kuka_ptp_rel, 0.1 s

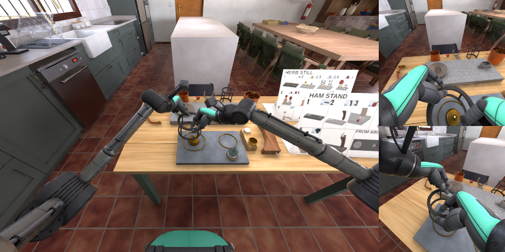R joints 56 45 -58 111 57 -52 56, 507 -19 906, -12 53 -84, 98 22 0, 0, tips 17 35 124, 19 54 125, 6 45 63, -10 43 56, -22 42 51. L joints 45 19 -37 99 25 -69 66, 602 10 913, 12 -55 -83, -98 -22 0, 0, tips 15 -38 124, 16 -57 125, 7 -45 63, -10 -43 56, -22 -42 51. Torso joints 239. Base. Head 0 38. Camera 143 0 1292, 70 0 -71, 0 -100 0

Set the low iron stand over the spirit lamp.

R: PTP_REL {A1 -0.94, A2 0.41, A3 -0.26, A4 -0.64, A5 0.62, A6 1.62, A7 -2.21}
R: GRIP(0.5)
L: PTP_REL {A1 -0.75, A2 -0.38, A3 -0.49, A4 -0.50, A5 -1.40, A6 0.82, A7 0.78}
